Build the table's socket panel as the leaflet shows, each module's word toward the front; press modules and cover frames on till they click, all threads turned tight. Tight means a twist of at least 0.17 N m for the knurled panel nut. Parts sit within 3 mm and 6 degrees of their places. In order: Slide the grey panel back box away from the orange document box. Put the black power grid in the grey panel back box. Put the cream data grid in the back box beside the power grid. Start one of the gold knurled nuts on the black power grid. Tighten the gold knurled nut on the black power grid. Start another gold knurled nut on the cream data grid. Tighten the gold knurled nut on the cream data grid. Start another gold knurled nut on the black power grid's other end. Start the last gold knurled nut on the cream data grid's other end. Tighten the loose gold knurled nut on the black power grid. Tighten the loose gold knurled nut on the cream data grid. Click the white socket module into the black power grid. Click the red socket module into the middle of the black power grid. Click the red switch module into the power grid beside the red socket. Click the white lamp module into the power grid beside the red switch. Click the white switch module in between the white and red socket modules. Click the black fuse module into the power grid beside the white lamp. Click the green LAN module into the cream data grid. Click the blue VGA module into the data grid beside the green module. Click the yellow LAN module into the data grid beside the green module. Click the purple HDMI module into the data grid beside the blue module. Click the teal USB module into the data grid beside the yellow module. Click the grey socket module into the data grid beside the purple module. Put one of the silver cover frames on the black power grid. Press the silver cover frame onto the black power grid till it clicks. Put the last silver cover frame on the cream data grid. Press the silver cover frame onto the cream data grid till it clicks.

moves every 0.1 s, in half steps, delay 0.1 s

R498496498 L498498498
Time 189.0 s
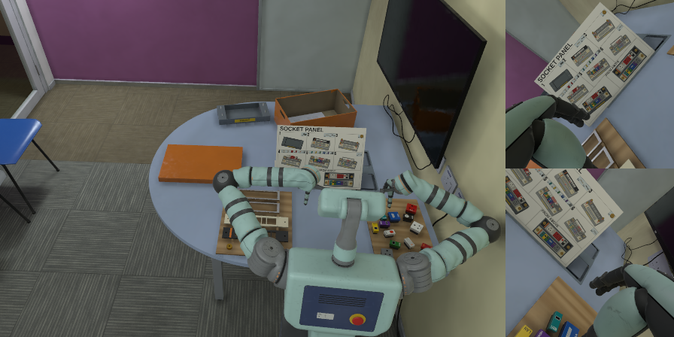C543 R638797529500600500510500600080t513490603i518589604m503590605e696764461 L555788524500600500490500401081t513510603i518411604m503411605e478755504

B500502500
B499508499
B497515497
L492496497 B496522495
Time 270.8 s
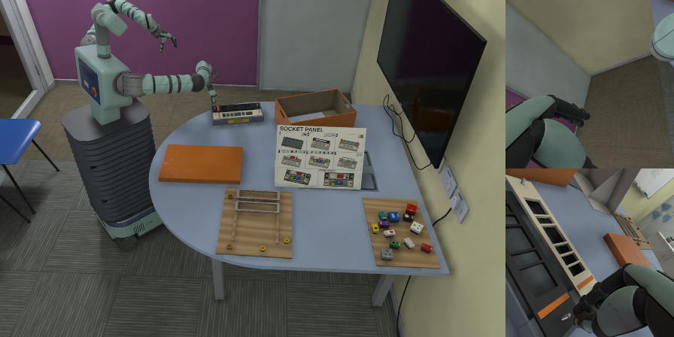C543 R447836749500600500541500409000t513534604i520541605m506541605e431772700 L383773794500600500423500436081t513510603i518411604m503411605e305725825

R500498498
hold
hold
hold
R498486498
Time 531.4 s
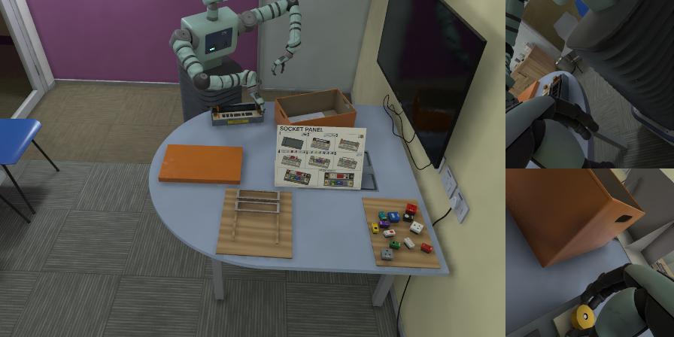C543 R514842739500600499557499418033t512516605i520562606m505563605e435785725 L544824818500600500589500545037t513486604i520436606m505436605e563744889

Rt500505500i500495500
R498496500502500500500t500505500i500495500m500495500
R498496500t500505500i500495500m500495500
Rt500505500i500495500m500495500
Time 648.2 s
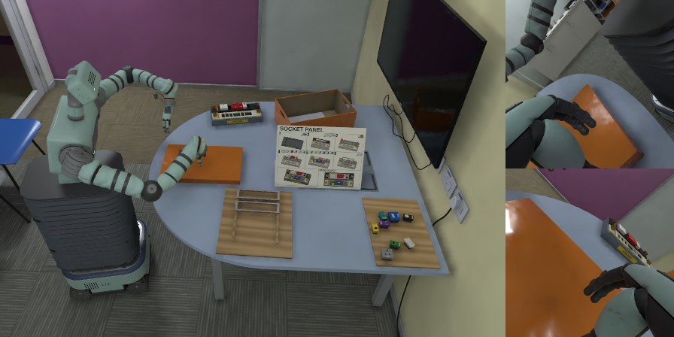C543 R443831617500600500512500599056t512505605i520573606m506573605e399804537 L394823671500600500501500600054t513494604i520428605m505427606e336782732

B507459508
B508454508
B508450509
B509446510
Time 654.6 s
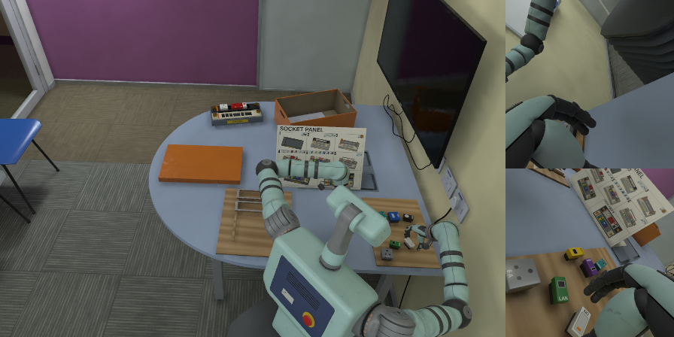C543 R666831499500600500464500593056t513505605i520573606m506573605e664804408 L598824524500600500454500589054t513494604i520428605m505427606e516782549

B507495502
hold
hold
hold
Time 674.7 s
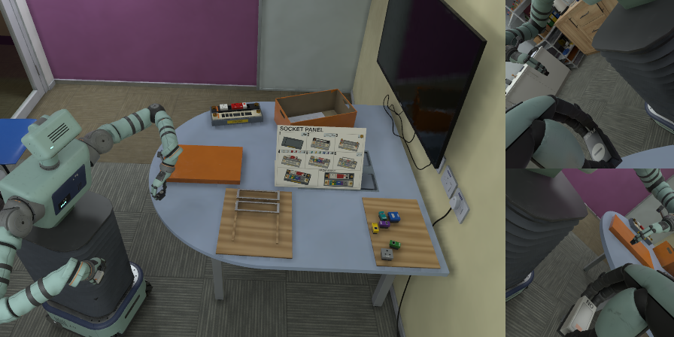C543 R361824456500600500520500598037t512513604i520563605m505563605e297797402 L402824558500600500552500585038t513486604i519435605m505435605e390778641

B456542479
B458540480
B461537481
B464533483
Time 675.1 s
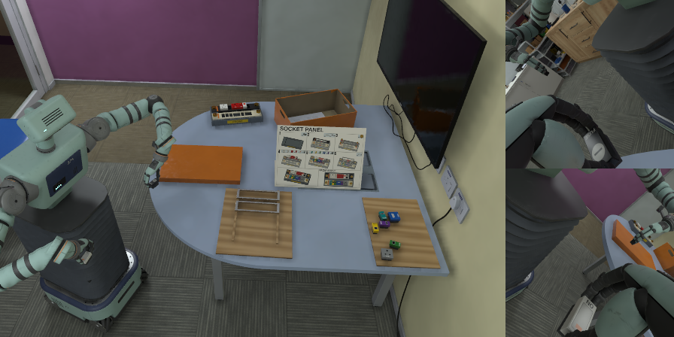C543 R345824476500600500526500597037t512513604i520563605m505563605e277797426 L392824575500600500558500582038t513486604i519435605m505435605e385778659

B467530485
B471527486
B475523488
B479519490
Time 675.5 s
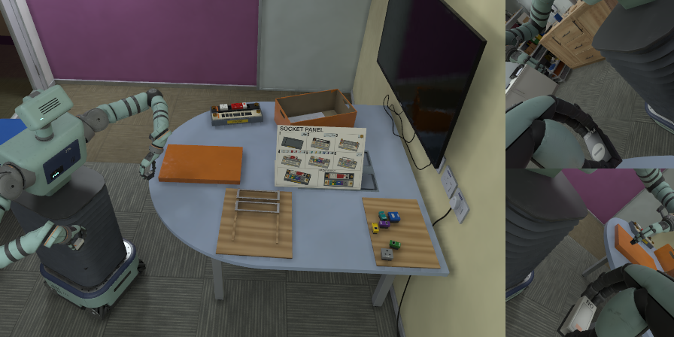C543 R332823492500600500531500595037t512513604i520563605m505563605e260797449 L384824589500600500562500579038t513486604i519435605m505435605e381778675

B483516492
B487512494
B491508496
hold
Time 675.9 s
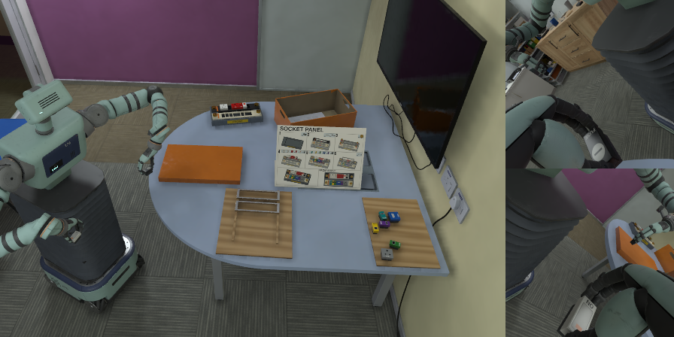C543 R328824499500600500533500594037t512513604i520563605m505563605e256797456 L382824595500600500563500578038t513486604i519435605m505435605e381778680

B499502499
B497506498
B495511496
B492516494
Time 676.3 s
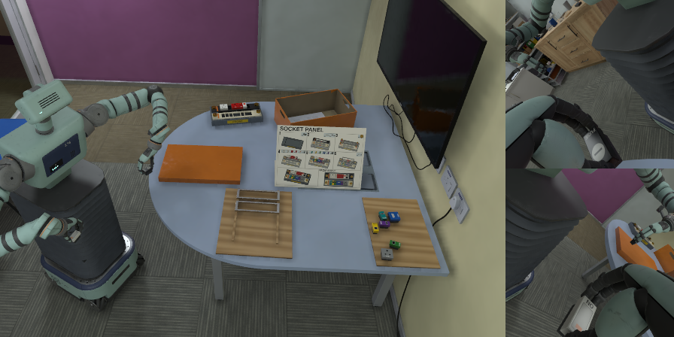C543 R328824500500600501533499594037t512513604i520563605m505563605e255797459 L382824595500600501564499577038t513486604i519435605m505435605e381778682

L497496508498500500500 B490521492
Li499520495m499519494 B487527490
B485532489
L502498504 B483536487
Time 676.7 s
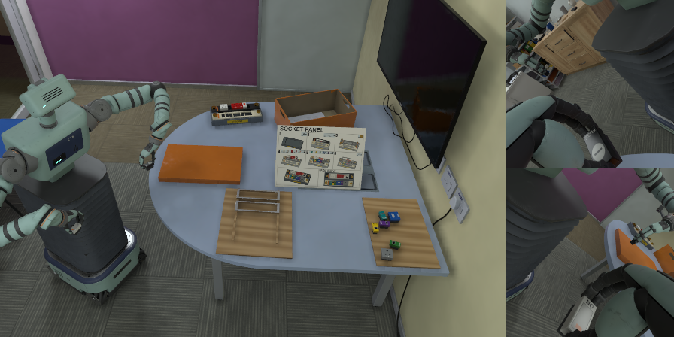C543 R325824510500600500536500593037t512513604i520563605m505563605e252797469 L382823604500600500566500575038t513486604i520435605m505435605e383778690

B481540485
B478545484
B477548482
B476552481
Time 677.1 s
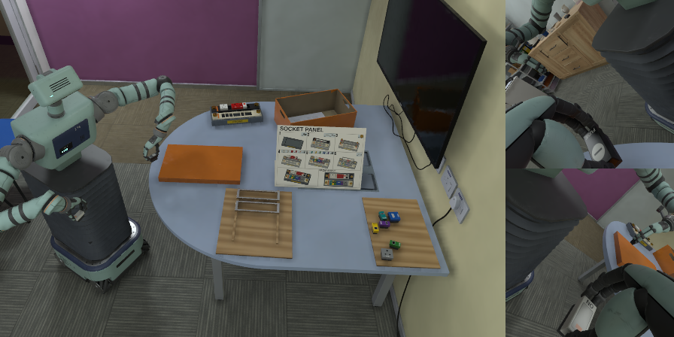C543 R323824528500600500540499592037t512513604i520563605m505563605e248797490 L384823620500600500569500572038t513485604i520435605m505435605e389778704

B474555480
B472558479
B471561478
B471562477
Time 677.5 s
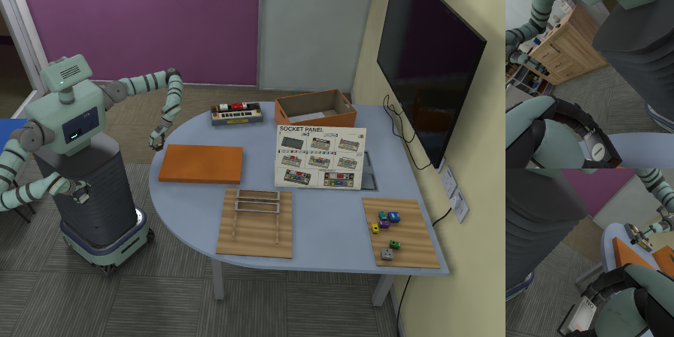C543 R321824553500600500546500589037t512513604i520563605m505563605e243797518 L388823640500600500573500568038t513485604i520435605m505435605e397778723

B470564477
B470565477
B469566476
B469566476
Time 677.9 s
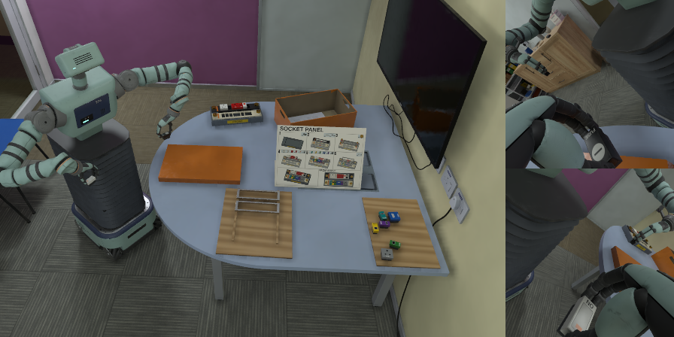C543 R321824580500600500552500585037t512513604i520563605m505563605e241797551 L394823663500600500578500562038t513485604i520435605m505435605e409778745

B469566476
B470565476
B470564477
B471562478
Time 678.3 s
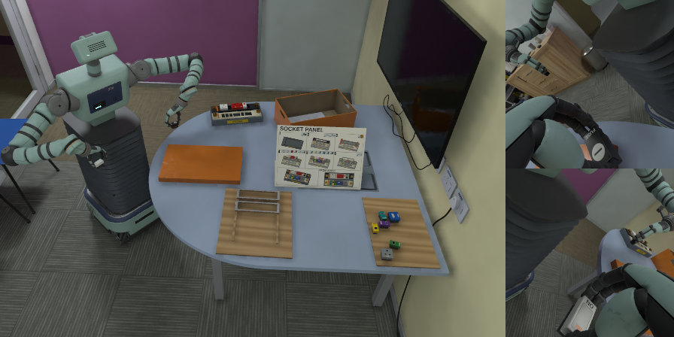C543 R322824609500600500558500581037t512513604i520563605m505563605e241797585 L401823686500600500583500556038t513485604i520435605m505435605e423778766

B471561478
B472558478
B474556479
B476553481
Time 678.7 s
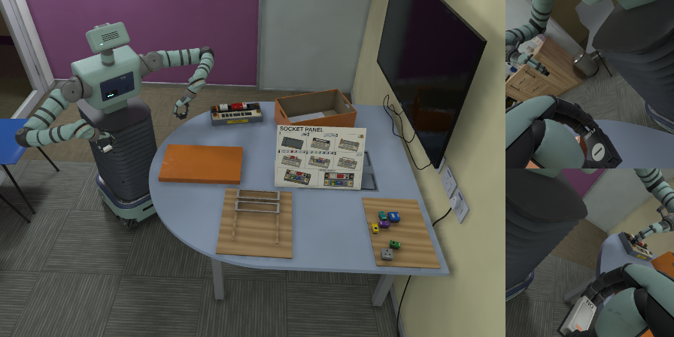C543 R326823635500600500564500577037t512513604i520563605m505563605e242797617 L410823706500600500586500551038t513485604i520435605m505435605e436778785

B477549483
B478545484
B480541485
B483537486
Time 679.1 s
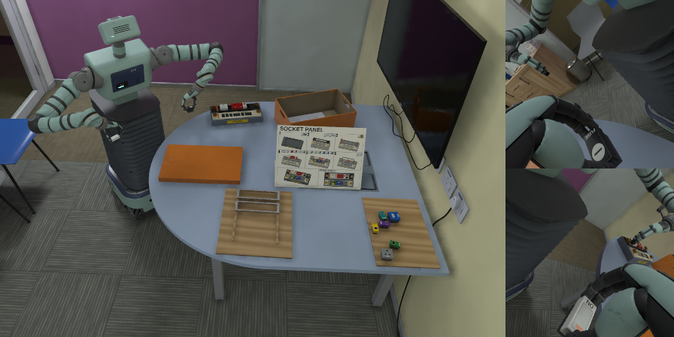C543 R330824655500600500568500574037t512513604i520563605m505563605e246797643 L418824722500600500589500546038t513485604i520435605m505435605e449778800

B485532488
B487527490
B489523492
B491518494
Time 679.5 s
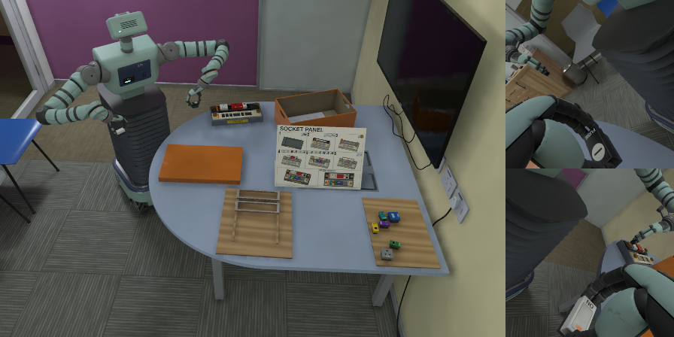C543 R333824668500600500570500571037t512513604i520563605m505563605e249797660 L423824731500600500590500543038t513485604i520435605m505435605e458778809

B494512495
B497507497
B499503499
B499504498
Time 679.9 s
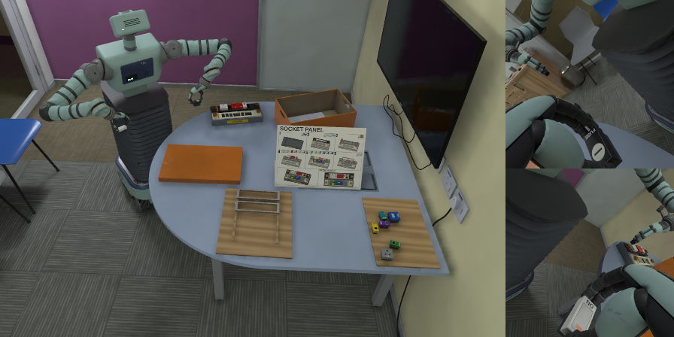C543 R334824673500600500571500570037t512513604i520563605m505563605e250797667 L425823735500600500591500542038t513485604i520435605m505435605e461778813

B498510496
B498518494
B497524491
L505500507 B496530489
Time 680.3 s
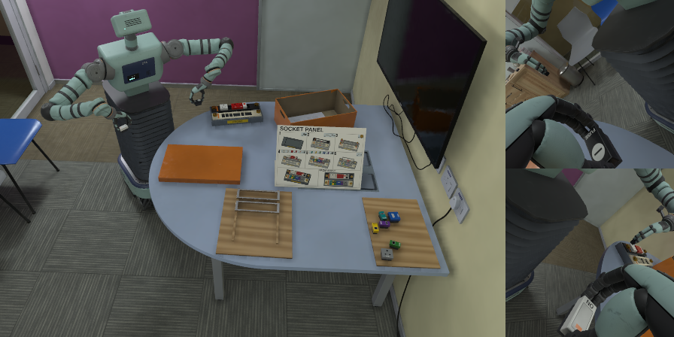C543 R336824676501600500572499569037t512513604i520563605m505563605e252797671 L428823737500600500591500541038t513485604i520435605m505435605e465778815

B495536487
B495541484
B494546482
B493551481
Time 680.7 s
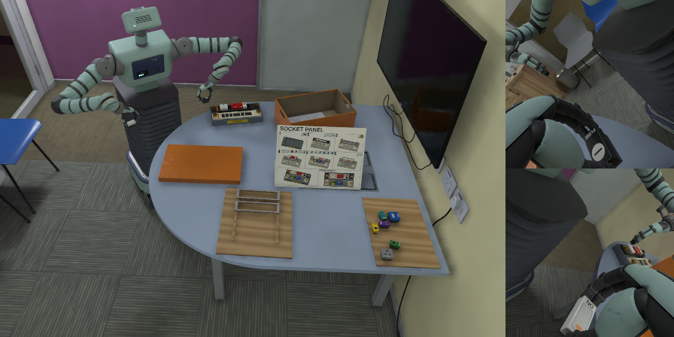C543 R344824687501600500575500566037t512513604i520563605m505563605e259797684 L438823744500600500593500536038t513485604i520435605m505435605e478778819

B493556480
B493560478
B493564476
B492566475
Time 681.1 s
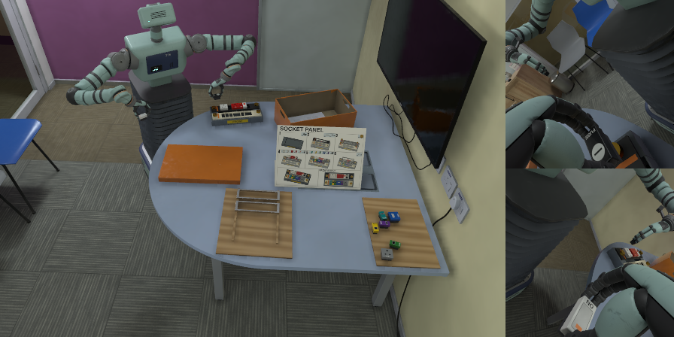C543 R357824702500600500579500561037t512513604i520563605m505563605e272797705 L455823753500600500595500530038t513485604i520435605m505435605e498778826

B492568475
B492570474
B491571473
B491571473
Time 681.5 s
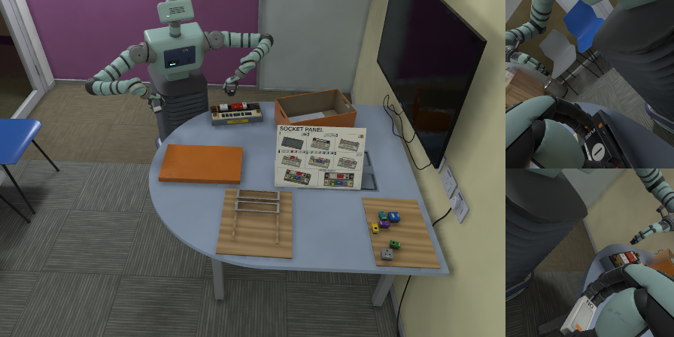C543 R374824720500600500584500555037t512513604i520563605m505563605e289797729 L475823763500600500597500523038t513485604i520435605m505435605e524778832

B492572474
B492571474
Lt505463486 B492569474
B492568475
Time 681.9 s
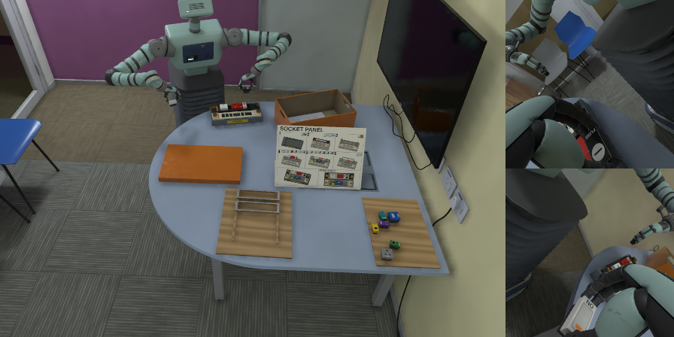C543 R393824737500600500588500548037t512513604i520563605m505563605e309797752 L498824771500600500599500515038t513485604i520435605m505435605e551778836

B492565476
B492562477
B493559478
B493555479
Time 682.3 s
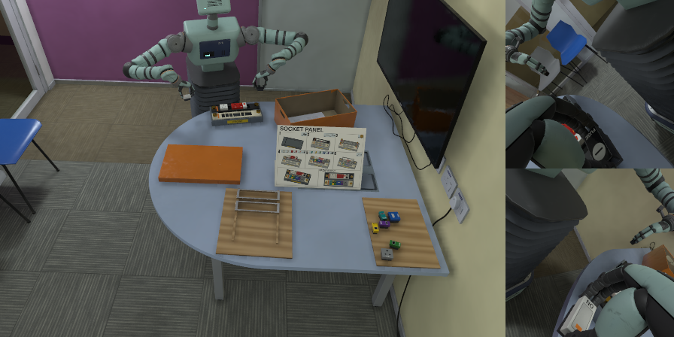C543 R412824751500600500591500541037t512513604i520563605m505563605e328797773 L518823778500600500600500507038t514486604i520435605m505436605e577778838

B494550481
B495545483
B495539486
B495534488
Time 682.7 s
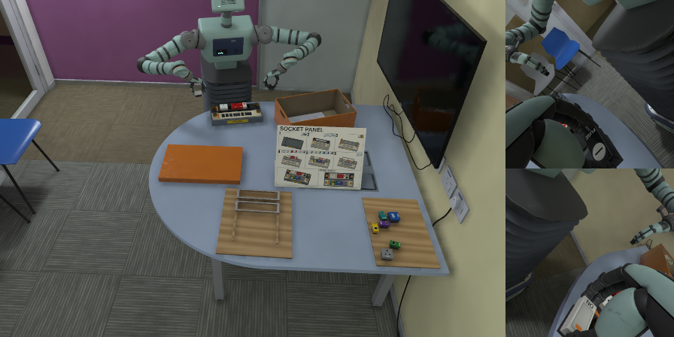C543 R427824761500600500594500535037t512513604i520563605m505563605e348797790 L535824781500600500600500501038t514486604i520435605m505436605e600778838

B496528489
Lt502463486 B497522491
B498516494
B499509497
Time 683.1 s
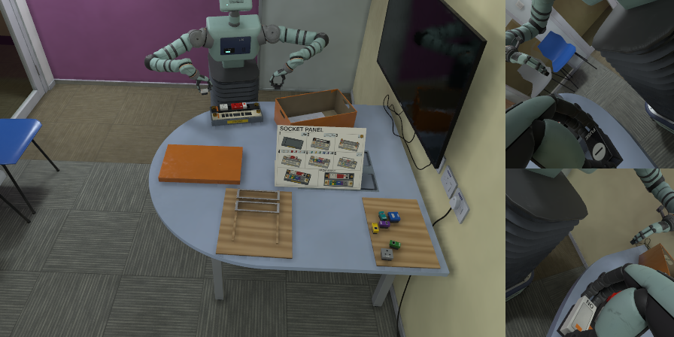C543 R434824765500600500594500533037t512513604i520563605m505563605e355797796 L542824783500600500600500499038t514486604i520435605m505436605e608778837

hold
hold
hold
hold
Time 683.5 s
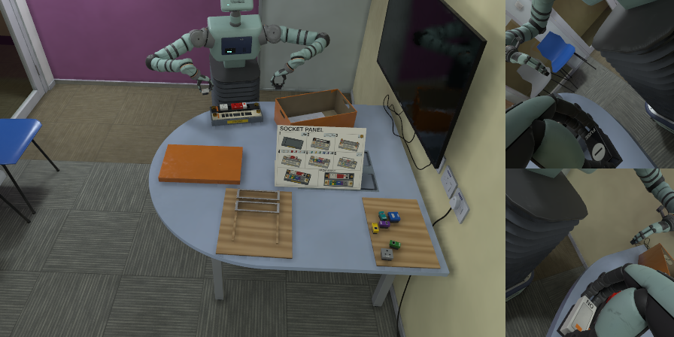C543 R434824765500600500595500533037t512513604i520563605m505563605e357797797 L543823782500600500600500498038t513486604i520435605m505435605e610778837

hold
R519500496500508500500
R535504488500518500500
R552506479500532500500
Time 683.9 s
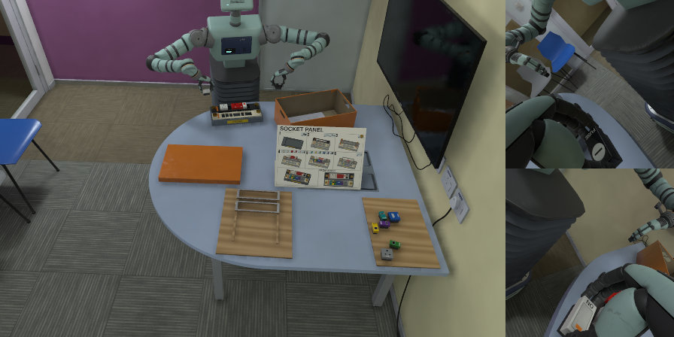C543 R437824764500600500596500529037t512513604i520563605m505563605e357798796 L543823783500600500600500498038t513486604i520435605m505435605e610778837

R565508475500546500500
R569508473498560500500
R567506475498570498500e535526471
R558504480498572498500e535524473
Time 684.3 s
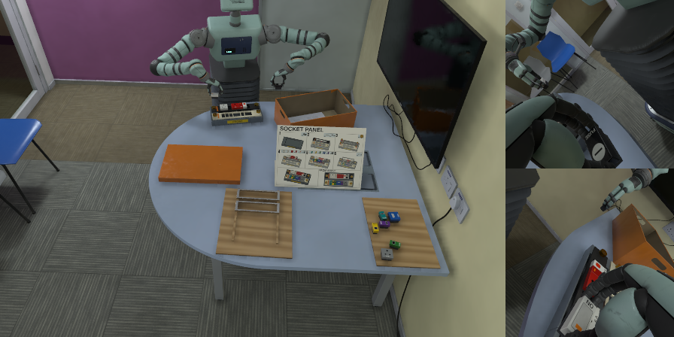C543 R451827758499600501600501491037t512513604i520563605m505563605e364801789 L543823782500600500600500498038t513486604i520435605m505435605e610778837

R546504483498570498500e535516473
R533502487496562498500e531510477
R525500493498552498500e528508479
R519498494498544500500e528506479
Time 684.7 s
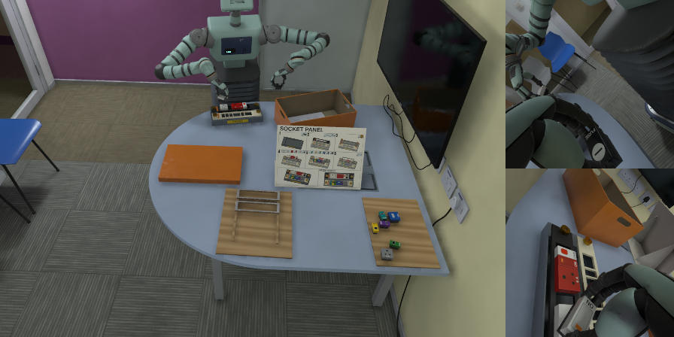C543 R460828755500600500584500445037t512513604i520563605m505563605e371805783 L543824783500600500600500498038t513486604i520435605m505435605e610778837

R517500494498542500500
R521502492498552500500
R527504491500564500500
R529506491500568500500
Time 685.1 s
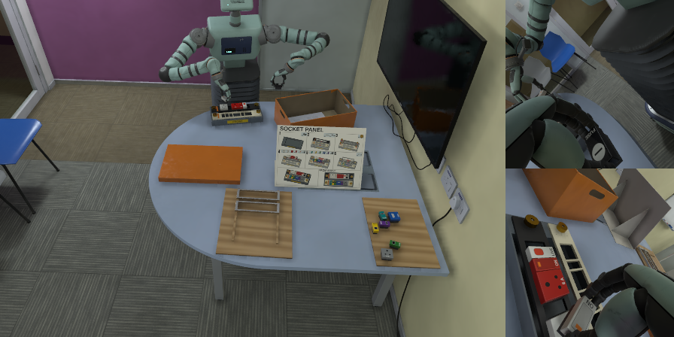C543 R465829753500600500557500418037t512513604i520563605m505563605e378805778 L543823783500600500600500498038t513486604i520435605m505435605e610778837

R525508491498562500500e568502465
R519510494498546500500
R512510499498530500500
R504506500500514500500
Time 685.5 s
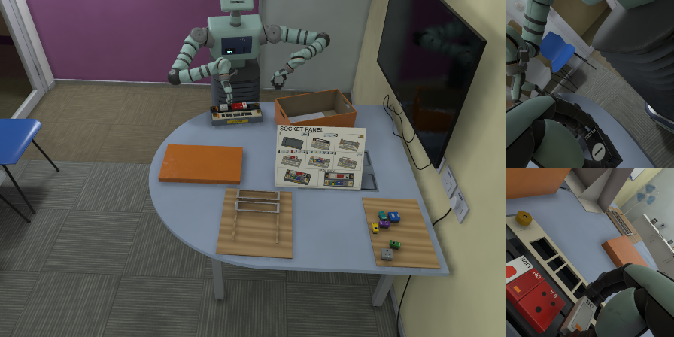C543 R470832750500600499518499402037t512513604i520563605m505563605e393805769 L543824783500600500600500498038t513486604i520435605m505435605e610778837

R500500502500504500500
hold
hold
R498510504
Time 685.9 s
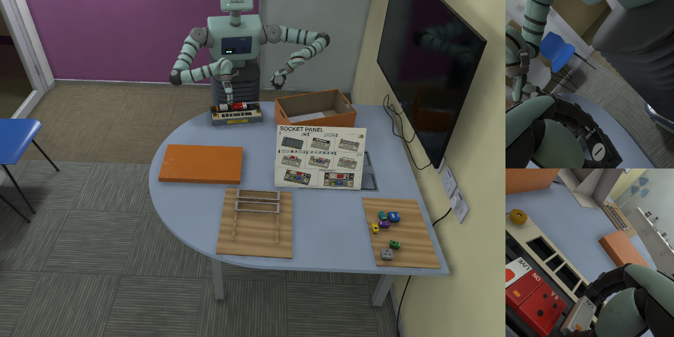C543 R471833750500600499516499401037t512513604i520563605m505563605e394805769 L543824783500600500600500498038t513486604i520435605m505435605e610778837

R498524504500498498500
R498528504
R498524502
R498514502
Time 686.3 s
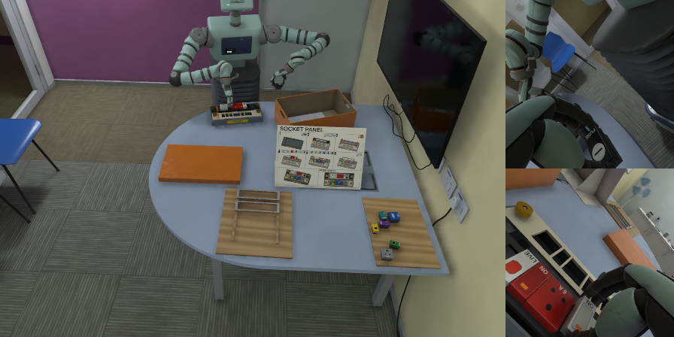C543 R471838751501600500517500401037t512513604i520563605m505563605e393809771 L543824783500600500600500498038t513486604i520435605m505435605e610778837

hold
R500502502
hold
Rt504541483i498478494m500478491
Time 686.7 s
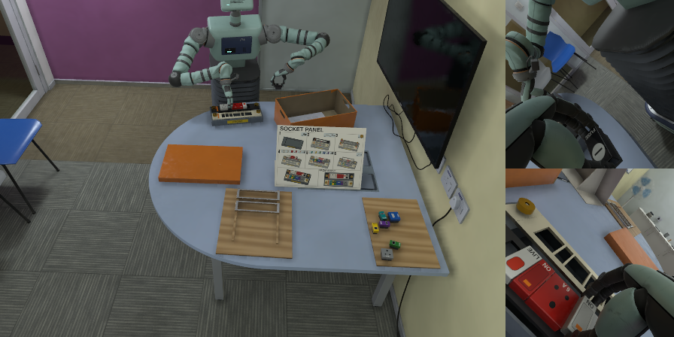C543 R471839751500600499517499401037t512513604i520563605m505563605e393810772 L543824783500600500600500498038t513486604i520435605m505435605e610778837

R498508502t504544481i497477493m500477490
R498518502t505545480i497476493
R500524502
R498526502i499477493
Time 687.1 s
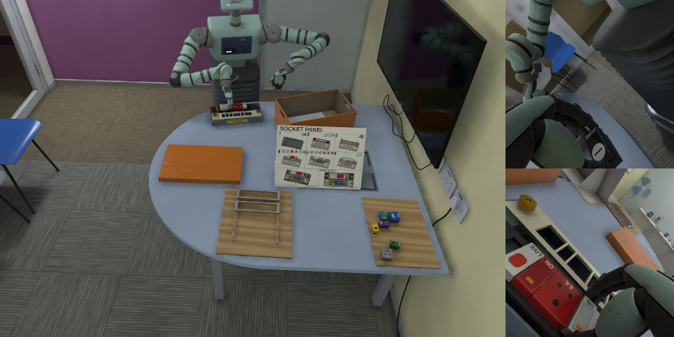C543 R471841751501600499517499401037t512513604i518563605m506563605e392812773 L543823783500600500600500498038t513486604i520435605m505435605e610778837

R498522502
R498514502
R498502502
R500490502
